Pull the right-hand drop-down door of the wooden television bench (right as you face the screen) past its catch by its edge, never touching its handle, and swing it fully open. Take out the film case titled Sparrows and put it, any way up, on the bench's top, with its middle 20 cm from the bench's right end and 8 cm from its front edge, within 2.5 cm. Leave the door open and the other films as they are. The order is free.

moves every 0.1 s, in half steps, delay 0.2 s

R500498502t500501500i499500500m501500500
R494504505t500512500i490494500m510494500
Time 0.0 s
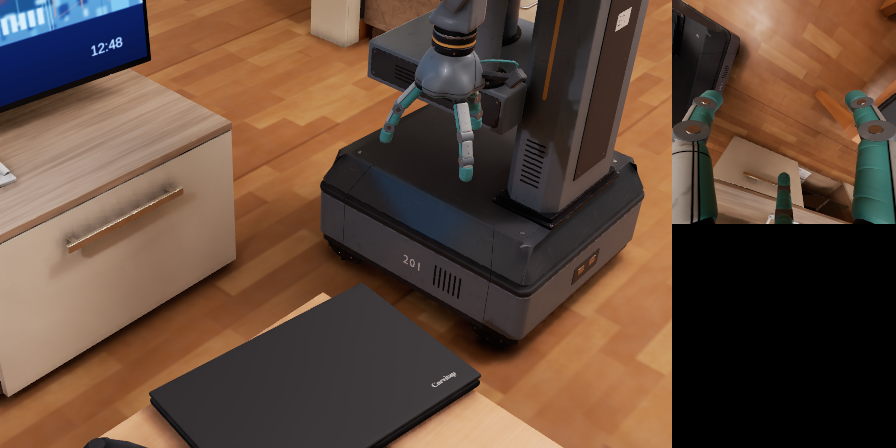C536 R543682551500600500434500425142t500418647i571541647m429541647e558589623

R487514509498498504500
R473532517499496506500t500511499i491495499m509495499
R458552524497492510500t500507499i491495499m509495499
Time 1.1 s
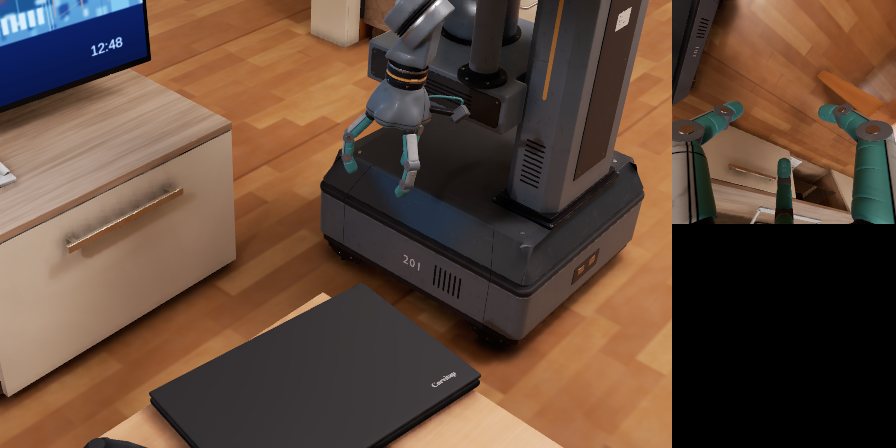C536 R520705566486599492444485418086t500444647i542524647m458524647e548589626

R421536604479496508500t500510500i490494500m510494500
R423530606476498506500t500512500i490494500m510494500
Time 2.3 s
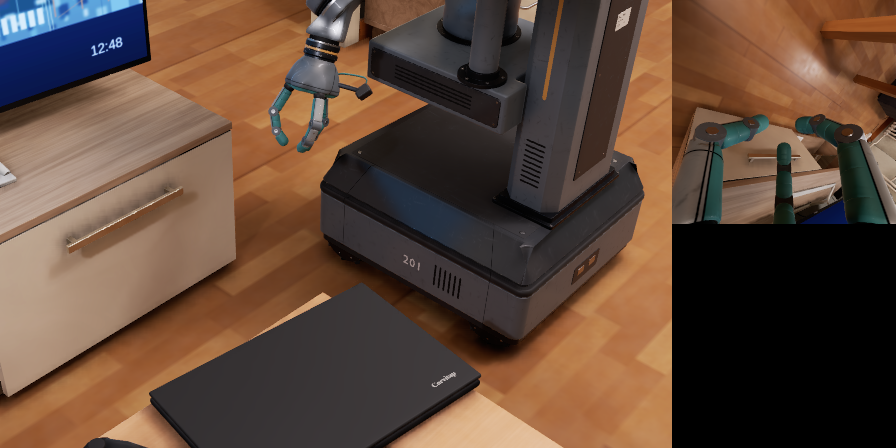C536 R486723618476586455442451435021t500477644i514508642m486508642e510592655

R460540626464530501500
R463546620462532504500
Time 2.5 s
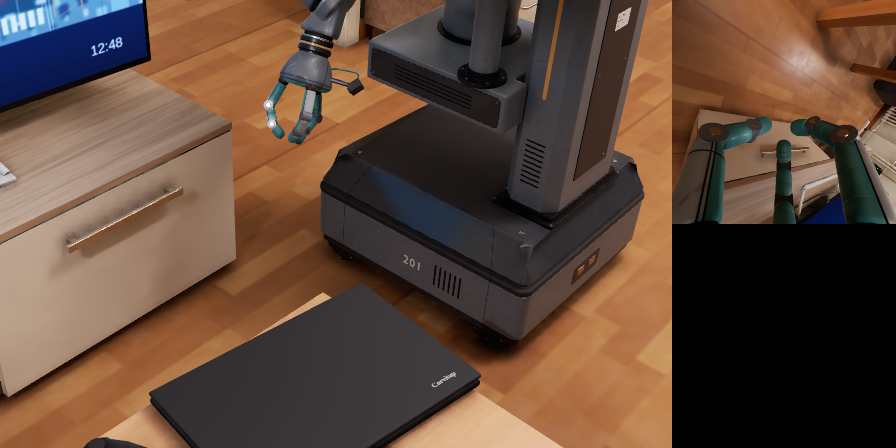C536 R482725628473582449438445444034t500473646i520512645m480512645e501597664

R468554611462532506500
R472562605461532508500
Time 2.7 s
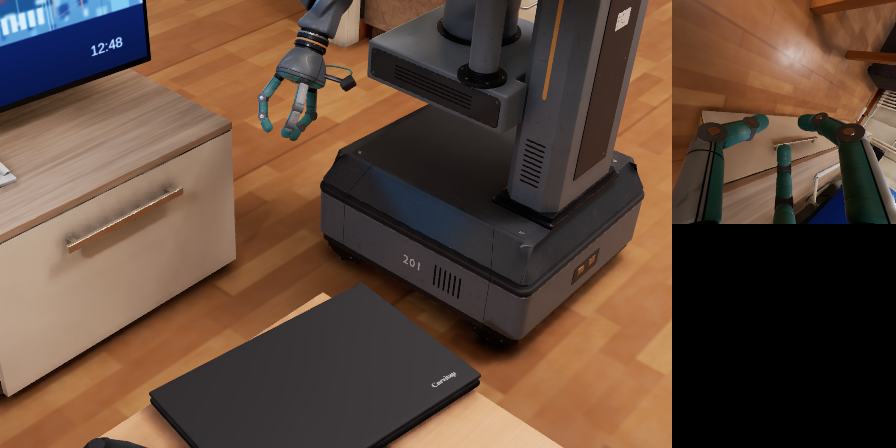C536 R479729638469577444433440455041t500471646i524514646m476514646e493604675

R475570597461530510500
R478576590463528513500
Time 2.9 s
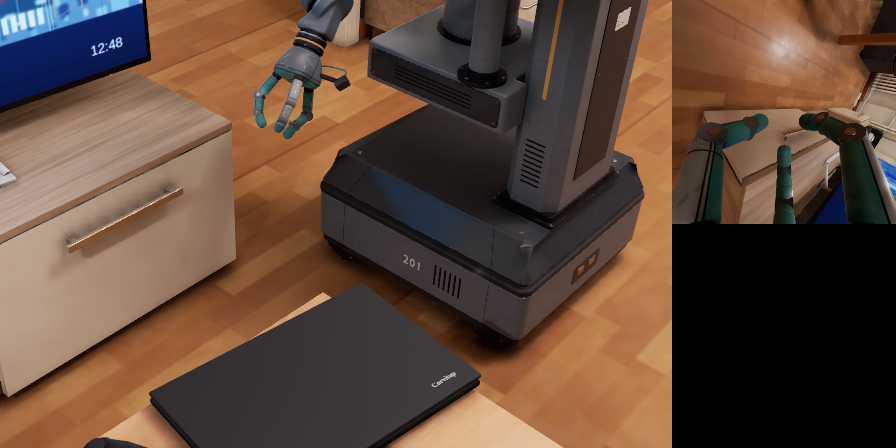C536 R476733646463570439431435468041t500471646i525514647m475515647e486614686

R485576578465524515500
R488570567469520517500
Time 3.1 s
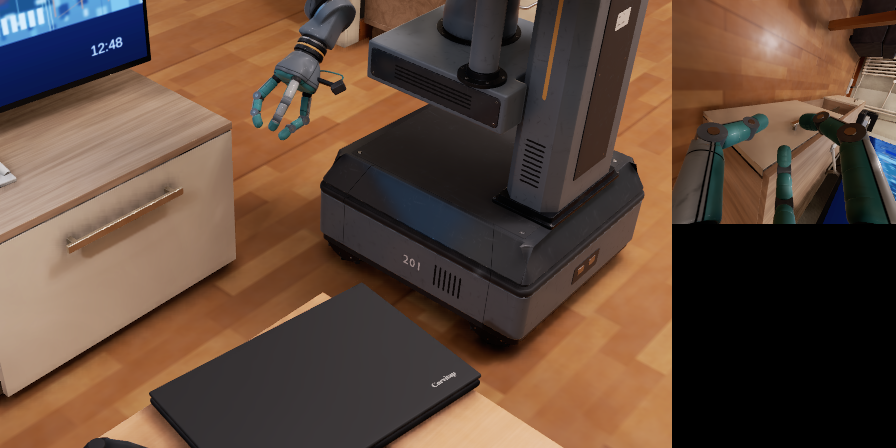C536 R473738654456562435430431481042t500471646i525514647m475515647e480626698

R493556551477516516500
R495540537483512514500
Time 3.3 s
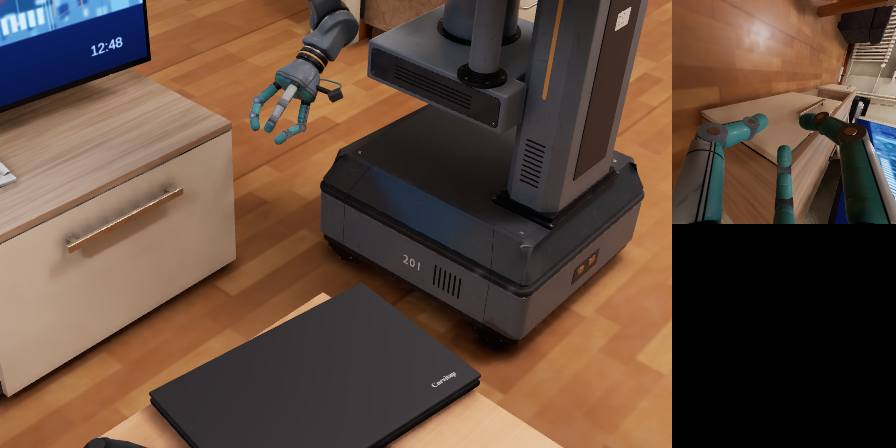C536 R472744660449554433432427492042t500471646i525514647m475515647e478639708

R498524522491508509500
R499512512
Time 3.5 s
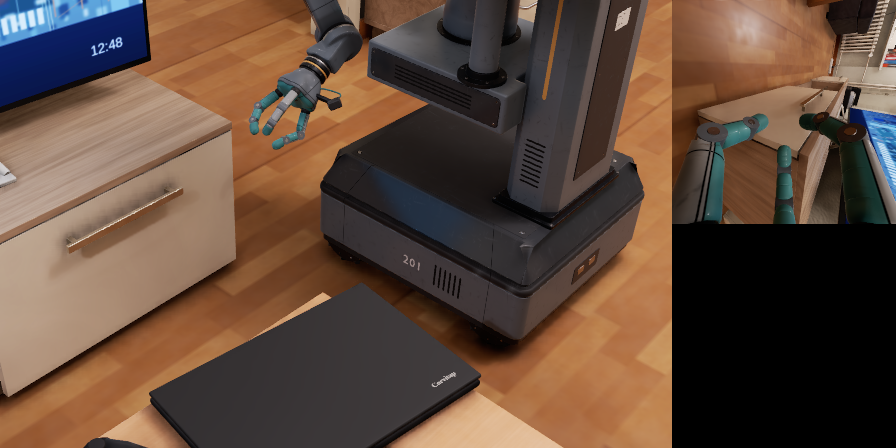C536 R471749664444548432435424500042t500471646i525514647m475515647e478647714

hold
hold
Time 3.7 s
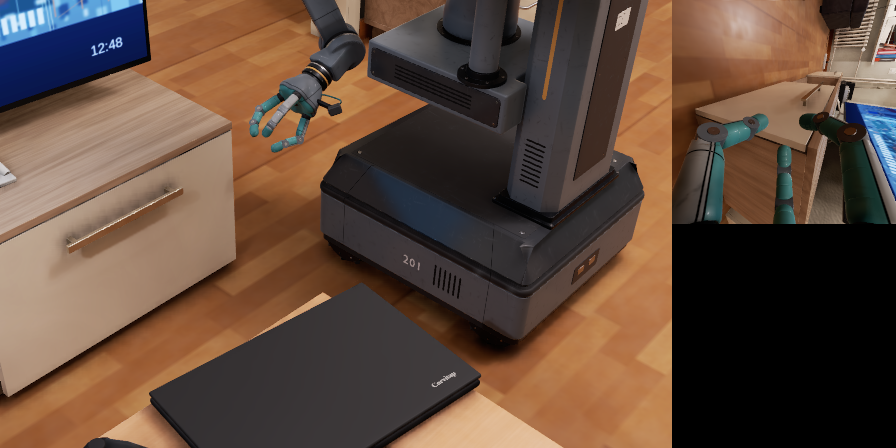C536 R471751666442544432437422503042t500471646i525514647m475515647e478650716

hold
hold
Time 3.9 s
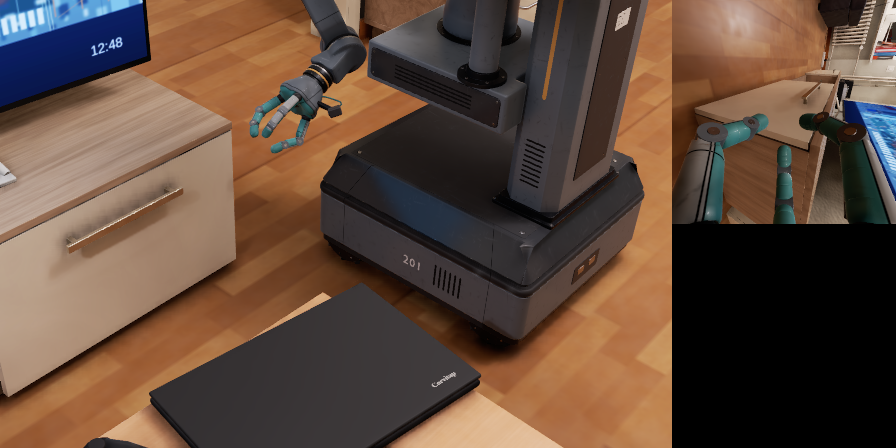C536 R471751666441544432437422504042t500471646i525514647m475515647e478651716

hold
hold
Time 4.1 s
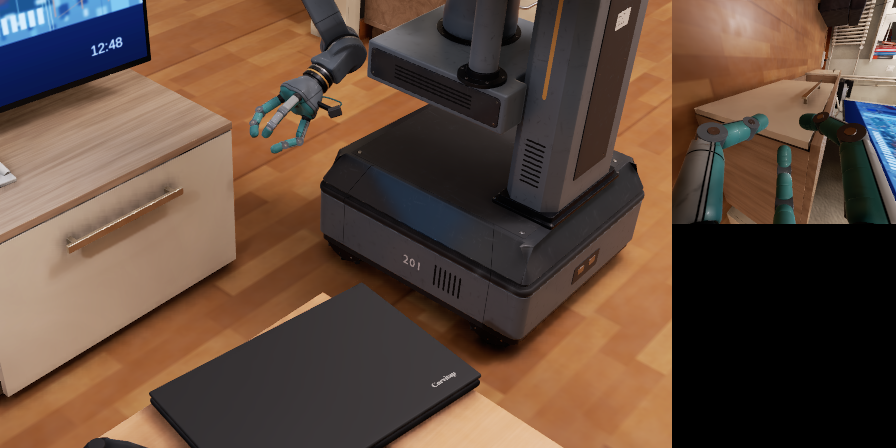C536 R471751666441544432437422504042t500471646i525514647m475515647e478651716

R500496500
hold
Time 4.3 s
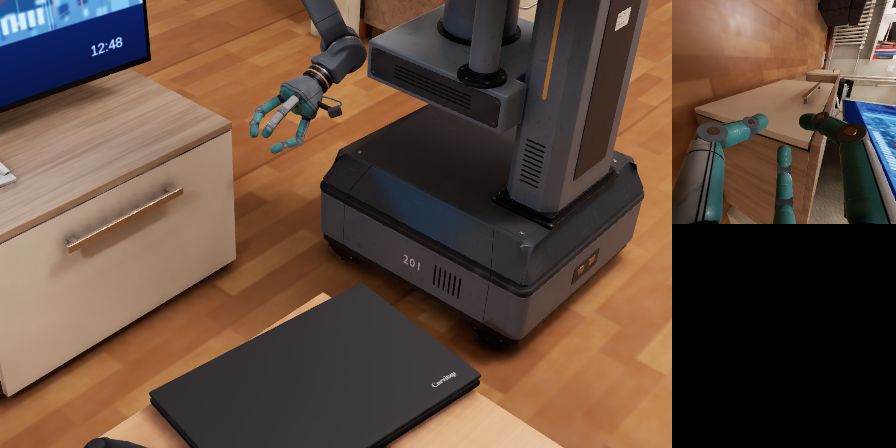C536 R471751666441544432437422504042t500471646i525514647m475515647e478651716

hold
hold
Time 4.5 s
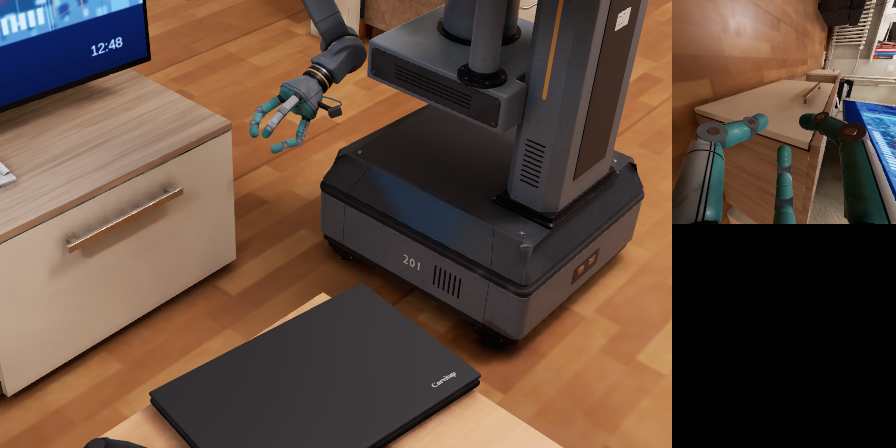C536 R471751666441544432437422504042t500471646i525514647m475515647e478651716

R492500501
R480500502
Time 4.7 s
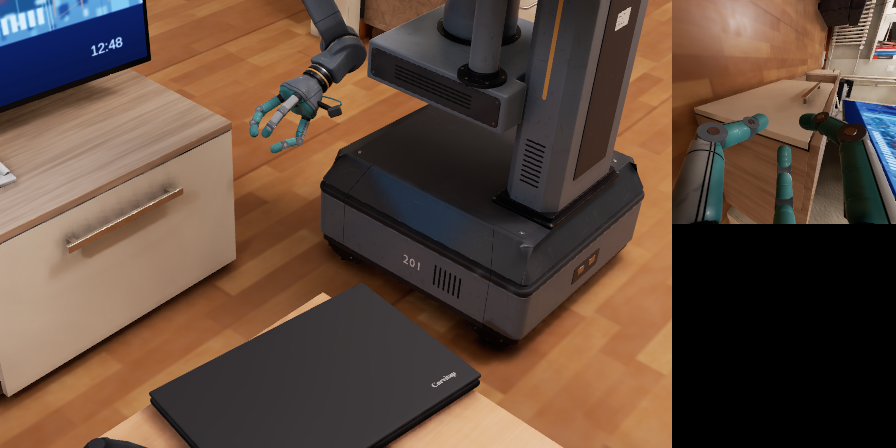C536 R471751666441544432437422504042t500471646i525514647m475515647e478651716

R464502499
R451502496
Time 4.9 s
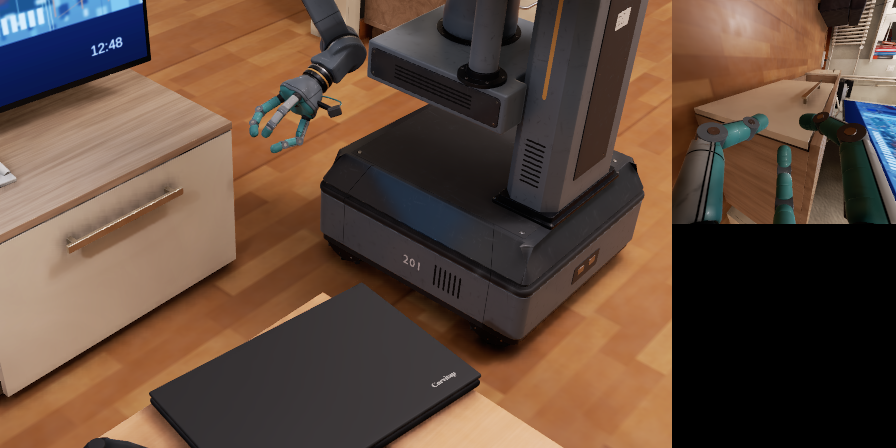C536 R470751666441544432437422504042t500471646i525514647m475515647e478650716

R451502491
R454500484
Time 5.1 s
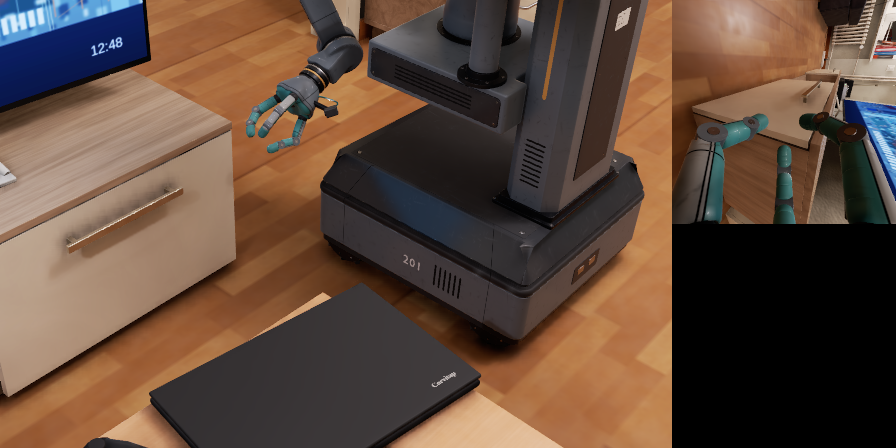C536 R467751666441544432437422504042t500471646i525514647m475515647e478649715

R464500479
R474498478
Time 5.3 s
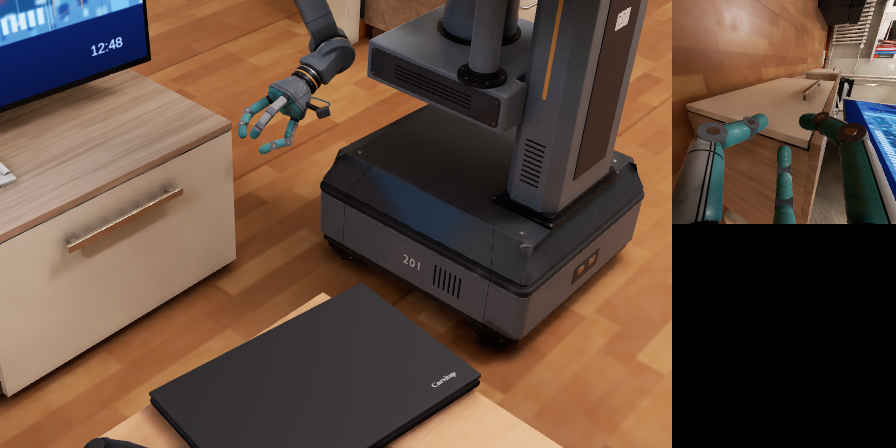C536 R463752665441544432437422504042t500471646i525514647m475515647e477649712

R480498480
R486498479
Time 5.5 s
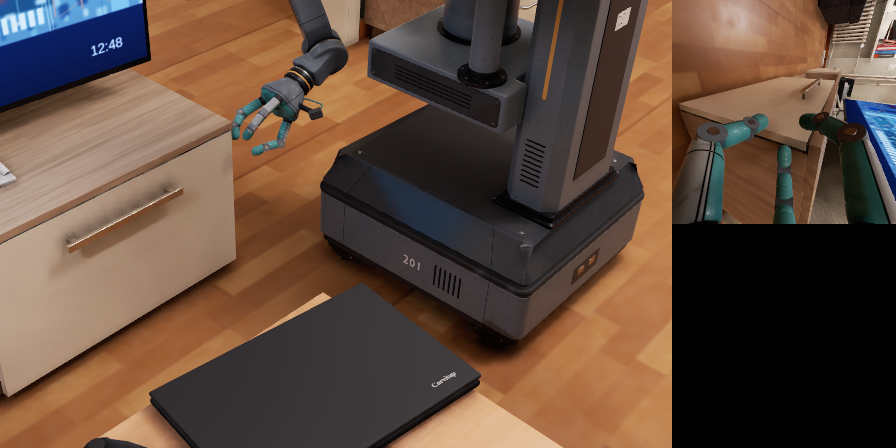C536 R460752663442544432437422504042t500471646i525514647m475515647e477648709

R492500475
R497500472
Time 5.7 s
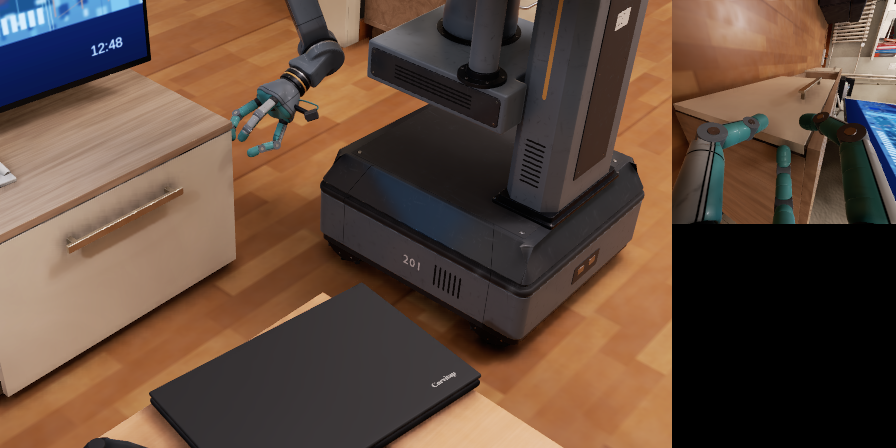C536 R459751663441544432437422504041t500471646i525514647m475512645e477647708

R505502469498498500500m499506504
R509502469m499506505
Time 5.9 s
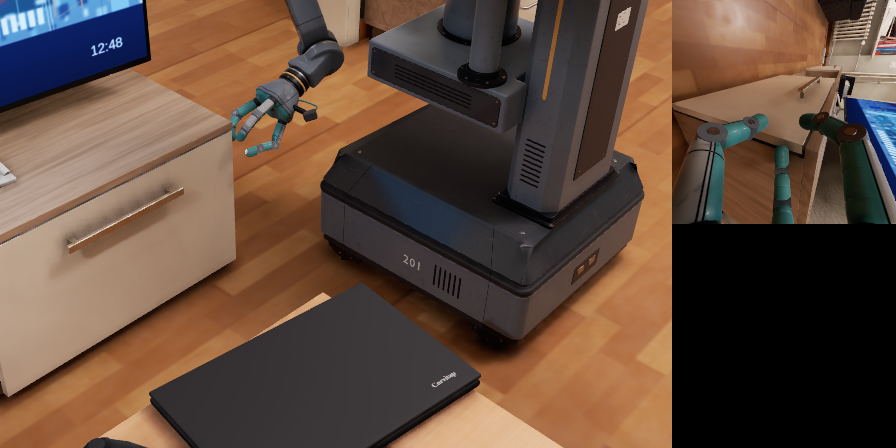C536 R459751662440544433437422505041t500471646i525514647m475510643e477647707

R511504469
R513504467m501506505
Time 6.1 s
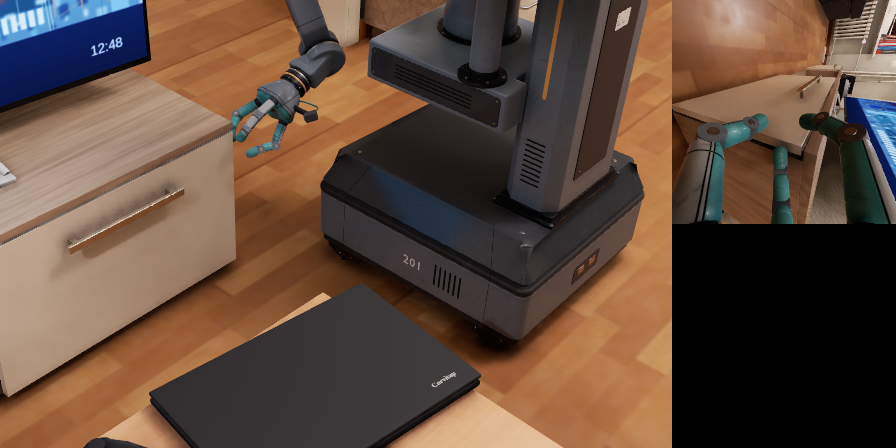C536 R459751661440544434437422505042t500471646i525514647m472510643e476648705

R515506464m504509505
R517506464m506510505
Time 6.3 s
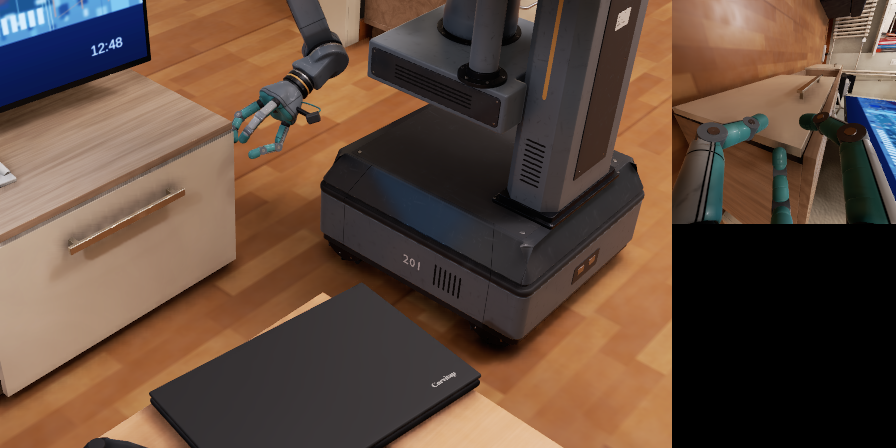C536 R461751660439544434437422506043t500471646i525514647m470510645e476648704

R519506462
R520506460498492500500m507511504
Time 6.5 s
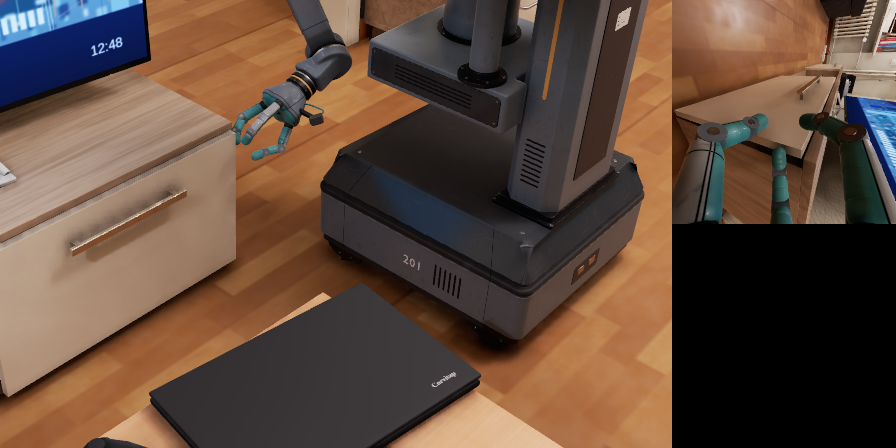C536 R463751658439544434437422506044t500471646i525514647m470510645e476649702

R524506458502492496500m504511504
R526506457505492491500m501513505
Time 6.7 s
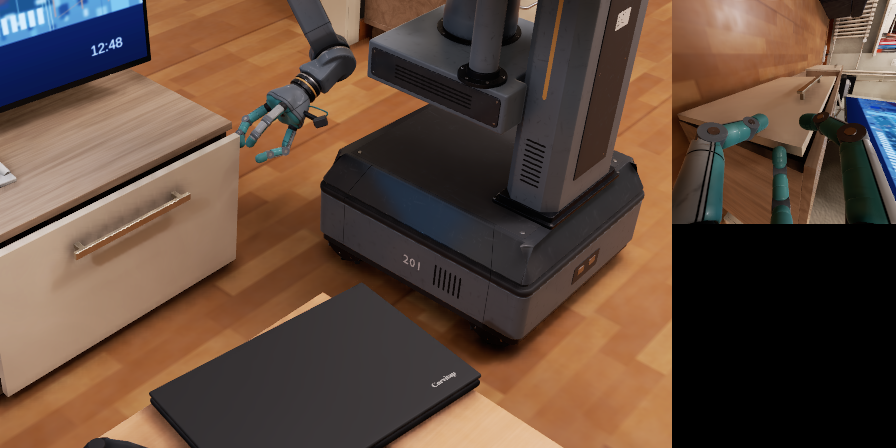C536 R465752657439545434437422506041t500471646i525514647m474508645e475650700

R528504457514494483500m499516505
R530504455522494474500m497518505
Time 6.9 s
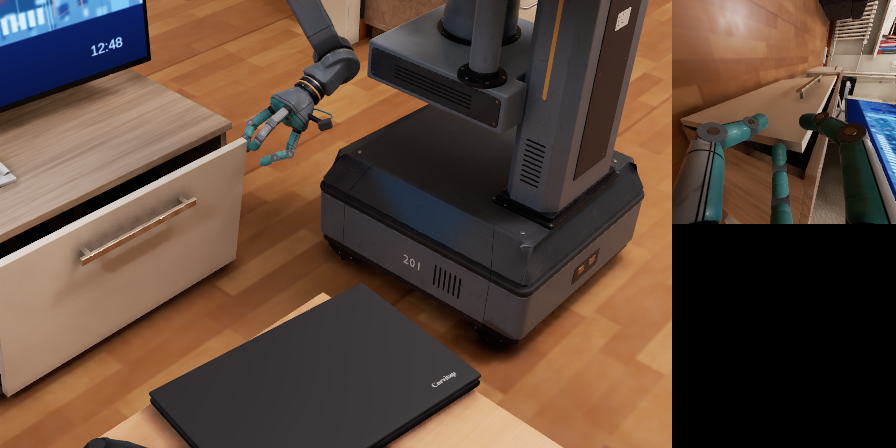C536 R467752654440546434436423505038t500471646i525514647m477506645e475650696

R530504455527494469500m496520505
R530506455529494465500m495521505
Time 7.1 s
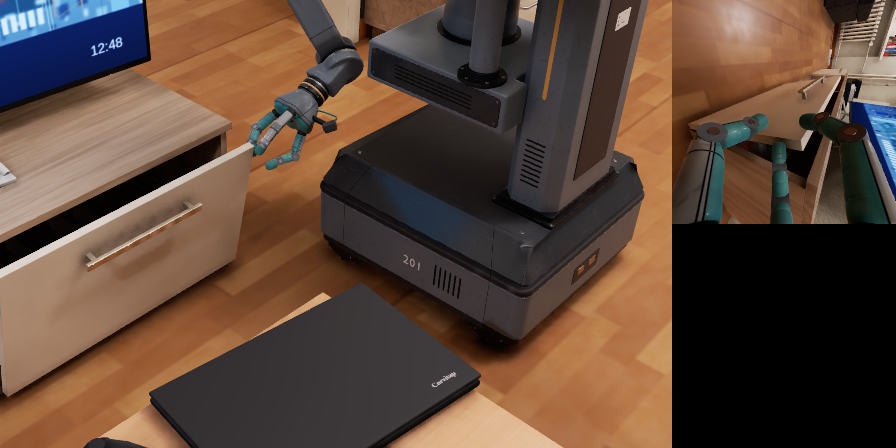C536 R470753652443552436432427501038t500471646i525514647m478505645e475647690

R528508457531494463500m495522505
R528510455531494463500m495523504
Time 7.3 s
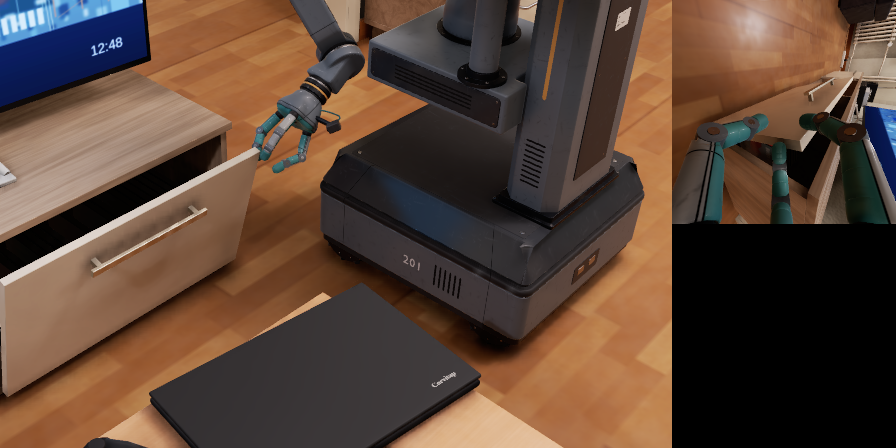C536 R473754649449561440426433495038t500471646i525514647m477507646e477641683

R532514453529494465500m496524503
R536518450525492468500m496524502
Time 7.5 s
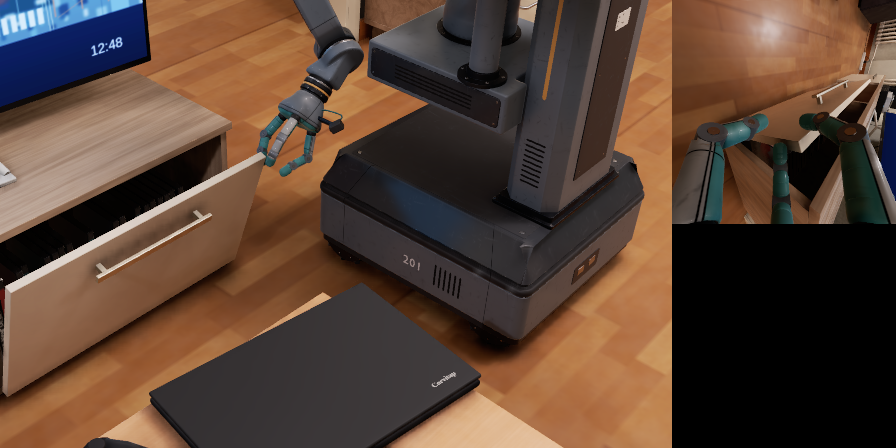C536 R476755646456571445419442489039t500471646i525514647m476508647e479634675

R541524446519492470500m498524502
R543530444514494475500m499524501
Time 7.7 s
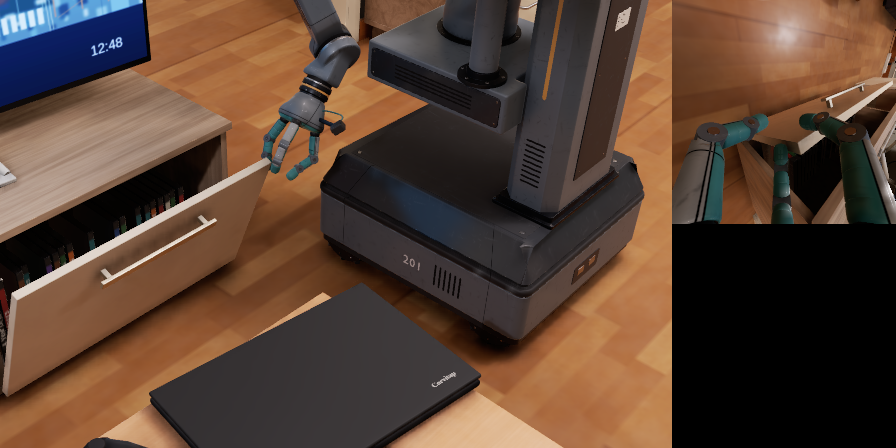C536 R480756643464579451414451485042t500471646i525514647m474511648e482630667

R547538443506494479500m501523501
R547544443499496484500m502523500
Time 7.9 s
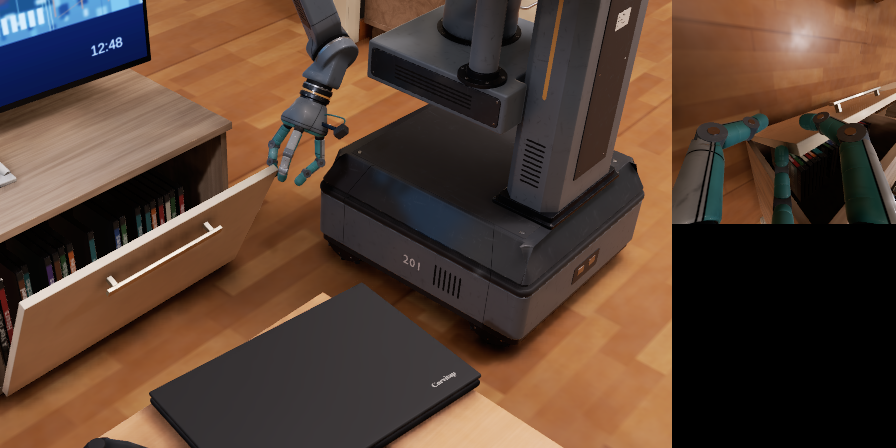C536 R484758640471585455410460481043t500471646i525514647m472513648e485628661

R545548446493496489500
R544548450491496493500m503523499
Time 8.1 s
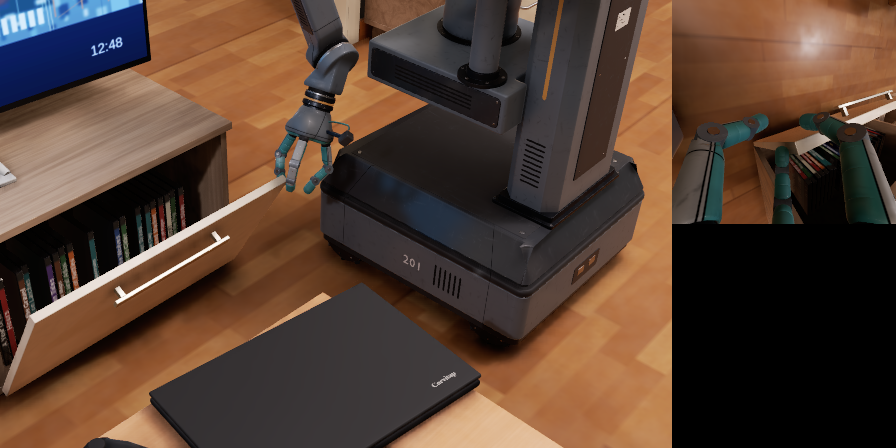C536 R488761636477587457408466480044t500471646i525514647m472514648e486631655

R534542459491496495500m504523499
R525532468m505522499
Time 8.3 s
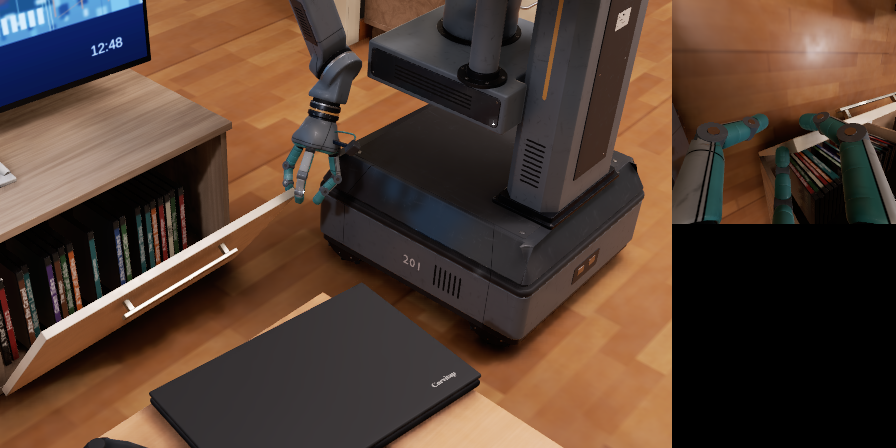C536 R492765632480588456407469480044t500471646i525514647m471514648e487635650

R512518477m507521499
hold
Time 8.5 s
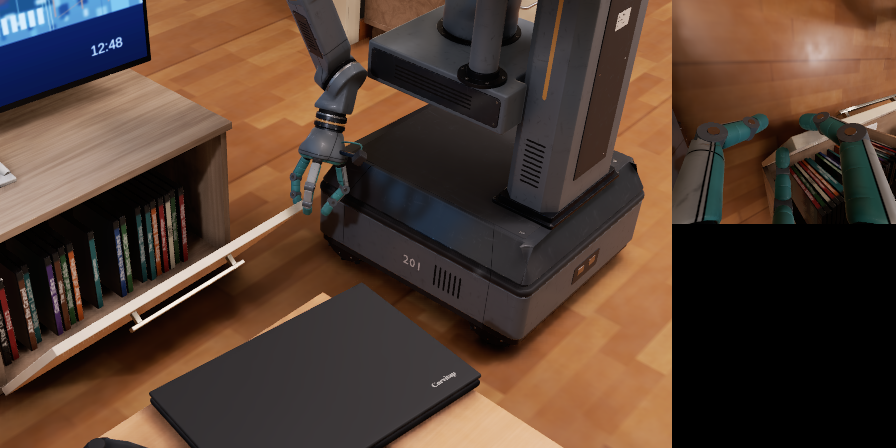C536 R496769629482587455406471481045t500471646i525514647m471515648e487639647

Rm509521499
Rm510520498
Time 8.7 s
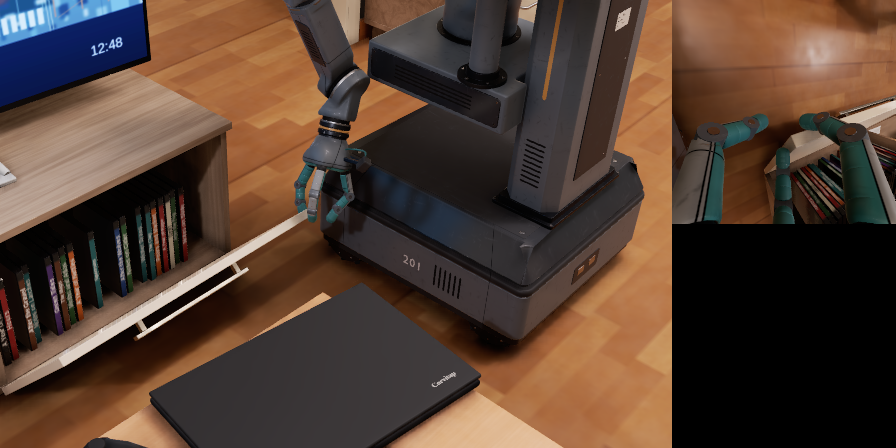C536 R497771628483587454406471481045t500471646i525514647m470516648e488641646

Rm511520498
R491496495m512520497
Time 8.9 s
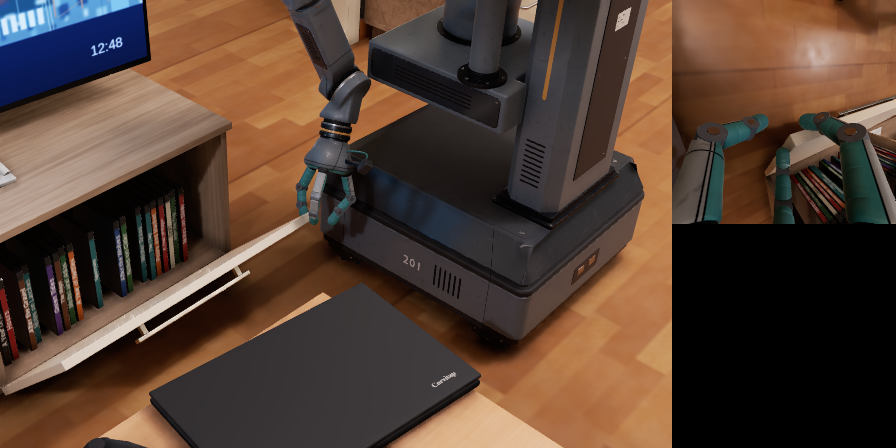C536 R498771628483587454406472481045t500471646i525514647m470515648e488641645

hold
R496494498m512520497
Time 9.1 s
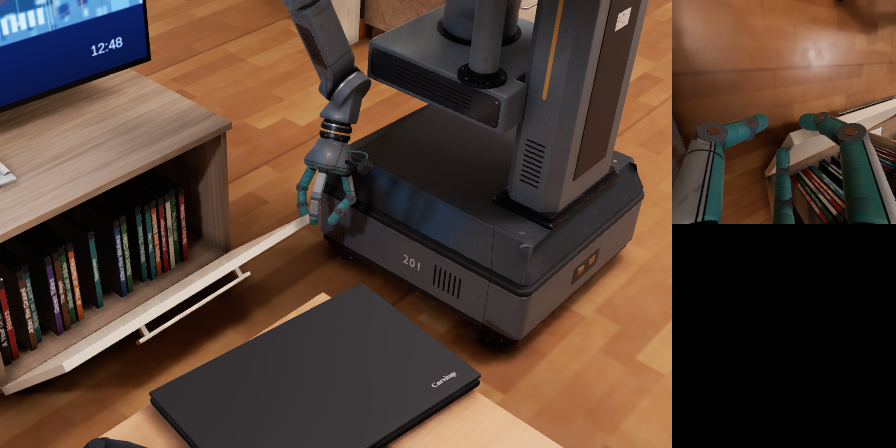C536 R498771628483587454406472481044t500471646i525514647m471515648e488641646

R502490504m512520497
R514486517500498500500m500495500
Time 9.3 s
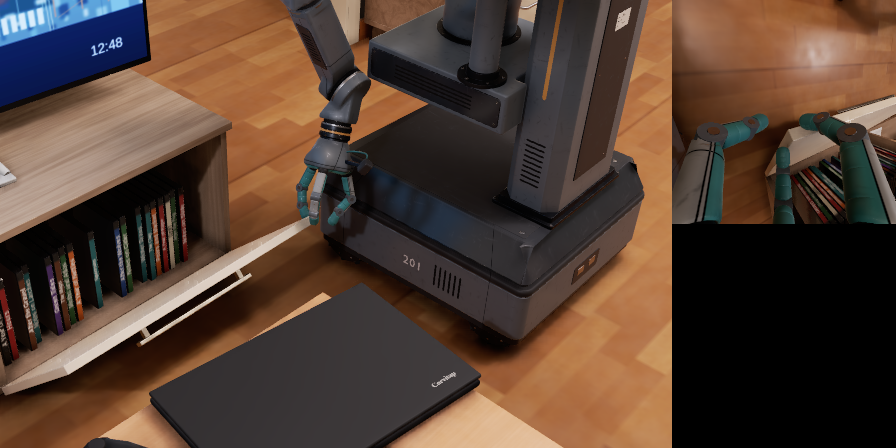C536 R497771627482587453406471480046t500471646i525514647m480529646e488641646

R516476523502498500500m495486501
R504462522508500499500m494485502
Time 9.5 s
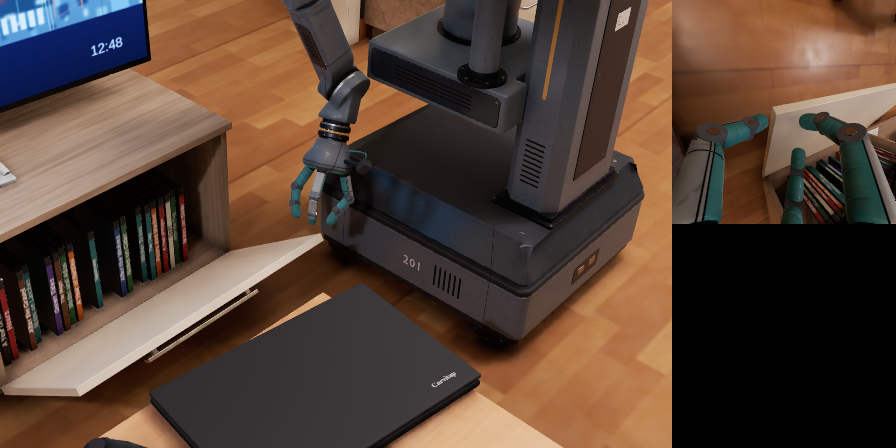C536 R497770627482587453407470480048t500471646i525514647m483534645e488641646

R489452515514500503500
R462450504523502506500m497493500
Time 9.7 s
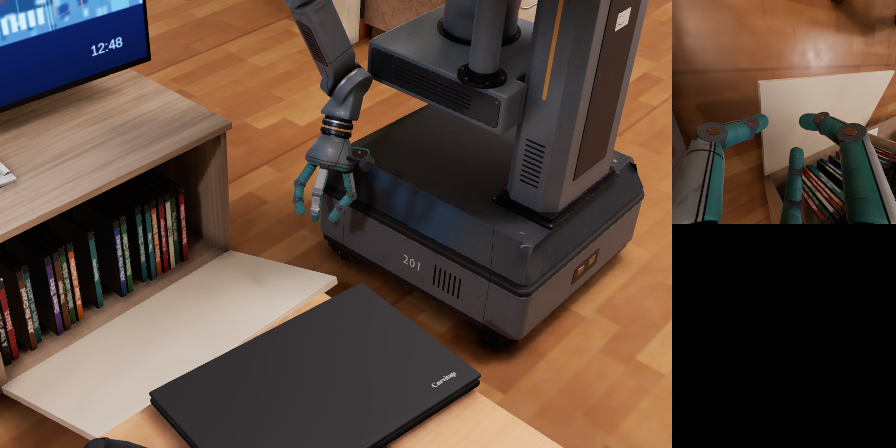C536 R498768629483587454407471479044t500471646i525514647m479524646e488638647

R439456492527504514500
R416470480532508519500
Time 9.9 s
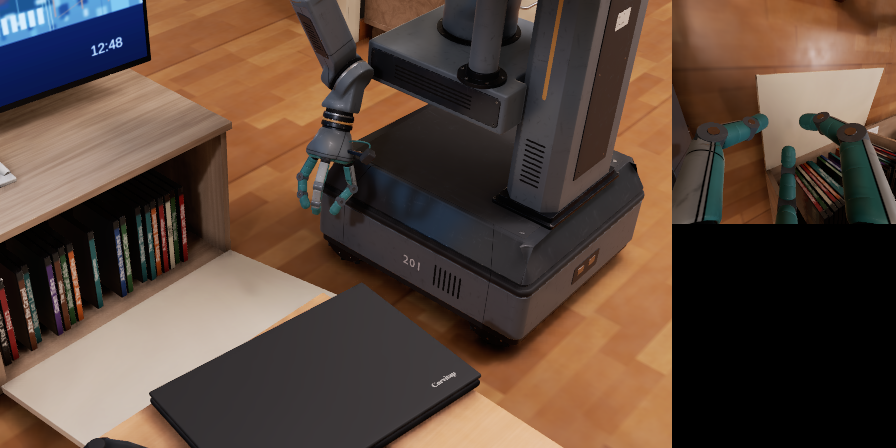C536 R496764631482589459407471478042t500471646i525514647m476518647e490632647

R403486471533510527500
R396498463533514531500
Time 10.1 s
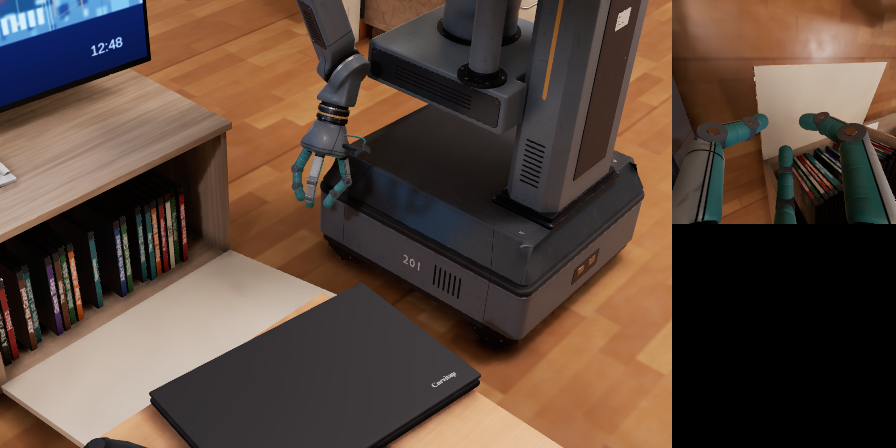C536 R492762630478591464408469477042t500471646i525514647m475515646e493626644

R394504462533514533500
R392508460533516535500
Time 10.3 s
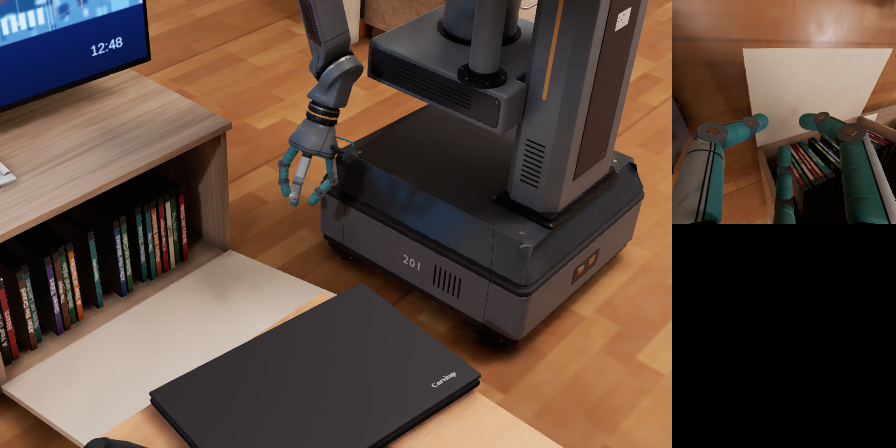C536 R484761628471592473410464476042t500471646i525514647m475514646e497625640

R392510460535516535500
R392512460536516537500
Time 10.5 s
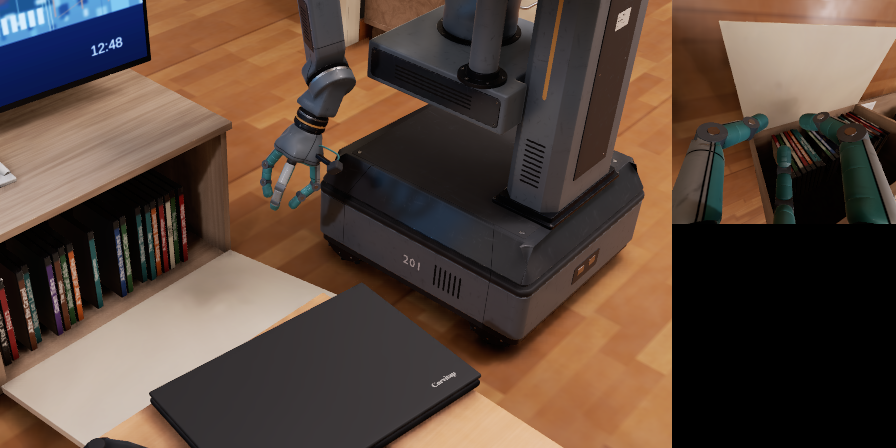C536 R475761625462591483412458476042t500471646i525514647m475514646e499626635

R392514460536516537500
R392514460536516537500
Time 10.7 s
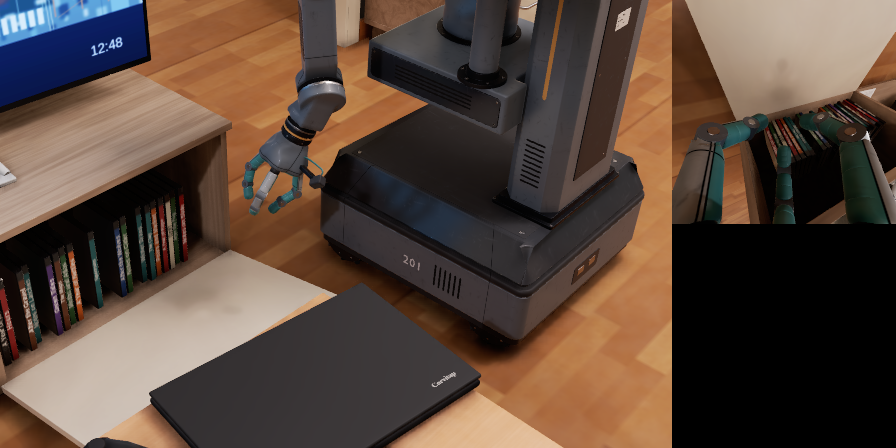C536 R466762622452588493416452476042t500471646i525514647m475514646e501630631

R392514462536516537500
R392514462536516537500
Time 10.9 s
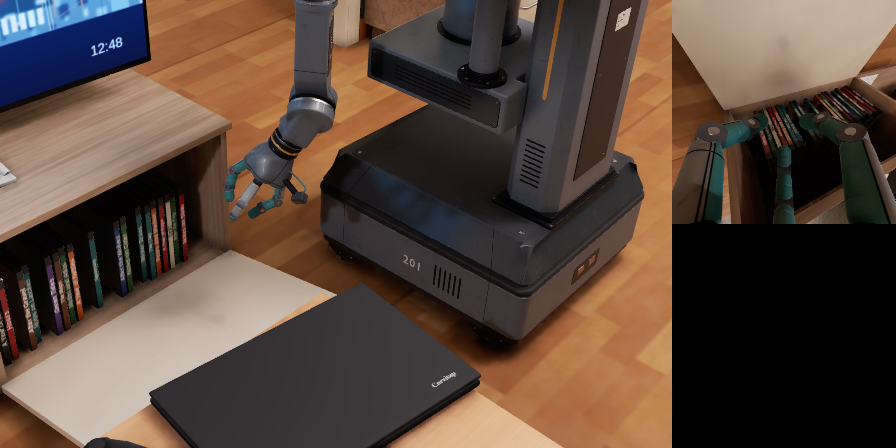C536 R456763619444583503420446474042t500471646i525514647m475514646e503635626

R392514464533514535500
R401514467531514533500
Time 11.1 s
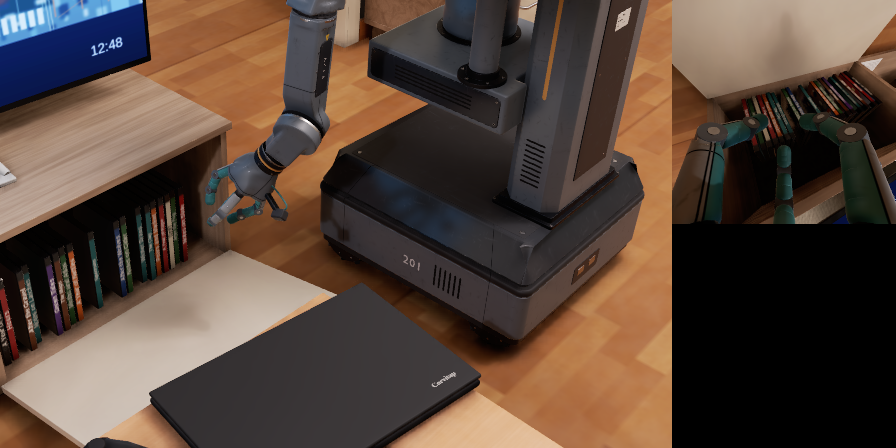C536 R447764616436576513424441472042t500471646i525514647m475514646e504643623

R413512472529512529500
R432510480522510524500
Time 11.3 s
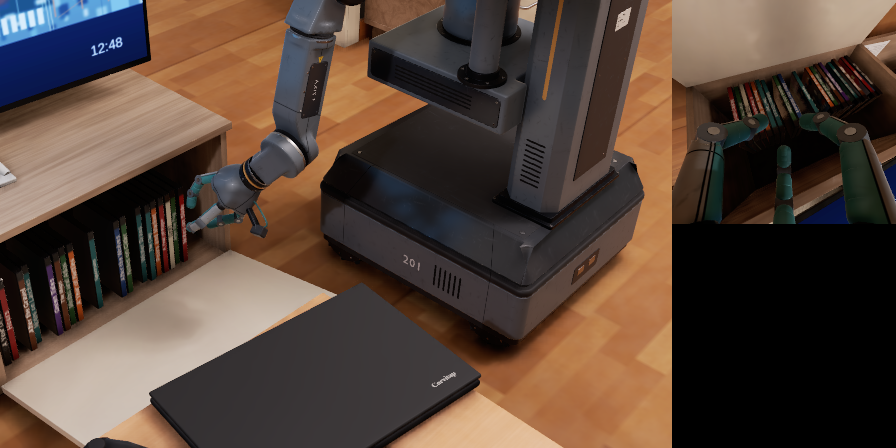C536 R438765613430568522429437470042t500471646i525514647m475514646e504652621

R453506486518506516500
R471504493
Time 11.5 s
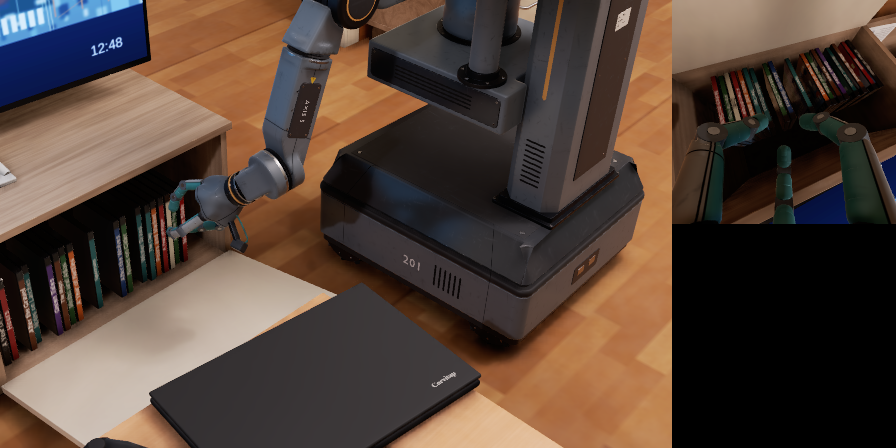C536 R431766611426561529433434467042t500471646i525514647m475514646e505661621

R488502497505502506500
hold
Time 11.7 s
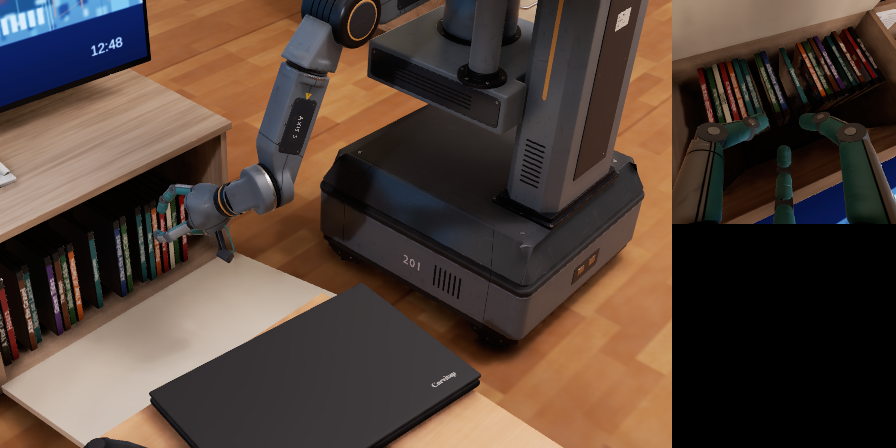C536 R428766610424556533435432466042t500471646i525514647m475514646e505666621

hold
hold
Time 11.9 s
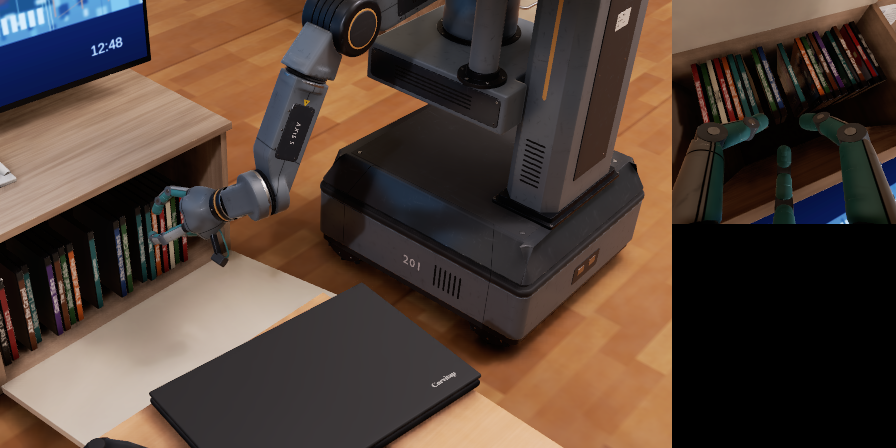C536 R427766610424555534435432465042t500471646i525514647m475514646e505667621

hold
hold
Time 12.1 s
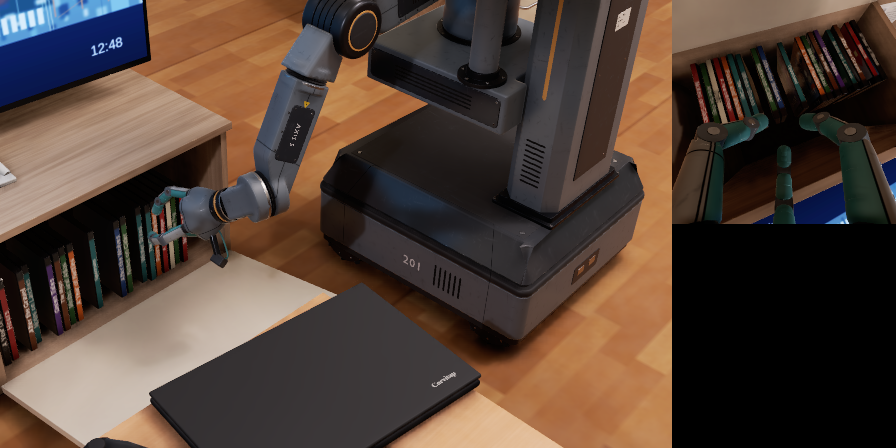C536 R427767610423554534436432465042t500471646i525514647m475514646e505667621

R500496502e500500498
Re498500498
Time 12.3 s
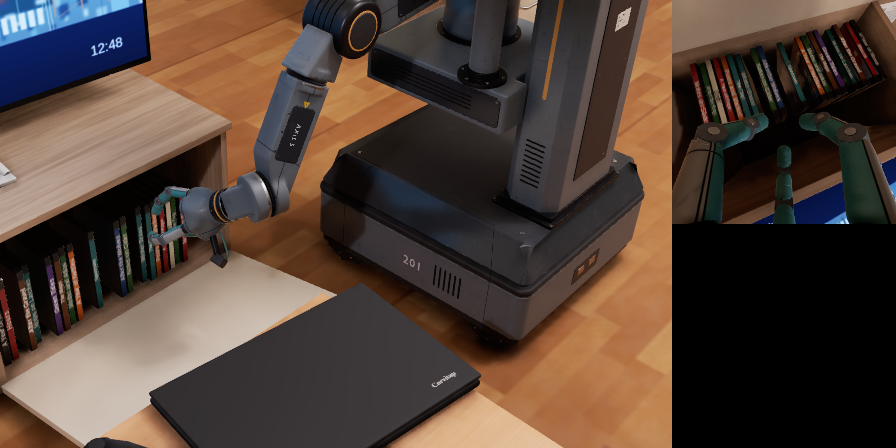C536 R427767610423554534436432465042t500471646i525514647m475514646e505667621

Re498498498
R500496500e498500498
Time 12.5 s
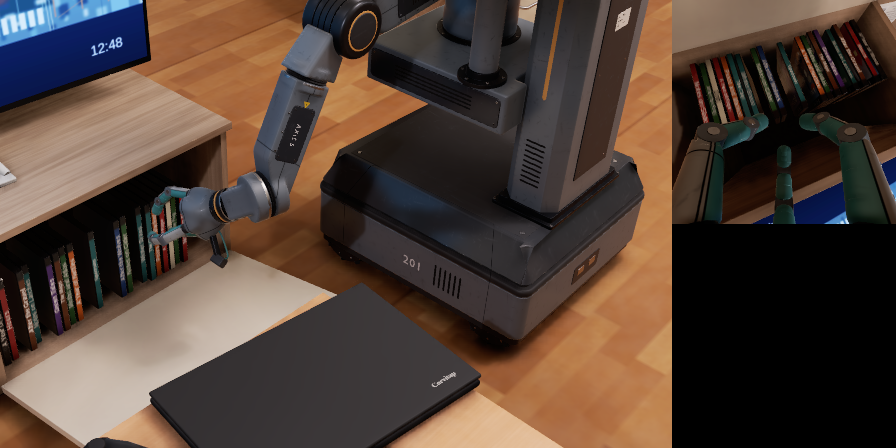C536 R427766610423554534436432465042t500471646i525514647m475514646e505667621

Re498498498
Re498500498
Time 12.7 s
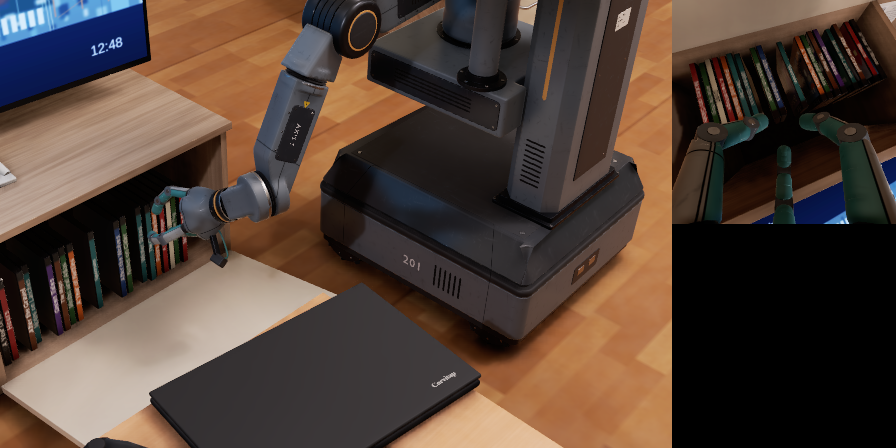C536 R427767610423554534436432465042t500471646i525514647m475514646e505667620

Re500504500
Re500502500
